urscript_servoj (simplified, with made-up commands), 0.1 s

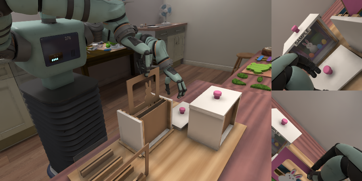R joints 123 39 -99 89 -130 84 -112, 602 -26 1033, 8 -1 -100, 98 -20 8, 0, tips 13 32 105, 14 44 106, 5 37 59. L joints 67 52 -53 96 70 -82 74, 611 171 877, 0 0 -100, -99 12 0, 38, tips 13 -14 104, 18 -64 105, 4 -65 105. Torso joints 203. Base. Camera 877 -419 1207, -56 70 -43, 80 60 -7
right: servoj([2.1404, 0.6816, -1.7233, 1.5489, -2.2688, 1.4723, -1.9553])
right: rq_move(255)
right: set_thumb([0.013, 0.032, 0.105])
right: set_index([0.014, 0.044, 0.106])
right: set_middle([0.005, 0.037, 0.059])
left: servoj([1.1724, 0.9042, -0.9306, 1.6701, 1.2258, -1.4269, 1.2953])
left: rq_move(135)
left: set_thumb([0.013, -0.014, 0.104])
left: set_index([0.018, -0.064, 0.105])
left: set_middle([0.004, -0.065, 0.105])
set_torso([0.203])
set_base([0.000, 0.000, 0.0000])

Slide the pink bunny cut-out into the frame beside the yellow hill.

right: servoj([2.1341, 0.6806, -1.7258, 1.5550, -2.2758, 1.4688, -1.9440])
right: set_thumb([0.013, 0.036, 0.105])
right: set_index([0.014, 0.042, 0.105])
set_base([0.000, 0.000, 0.0005])
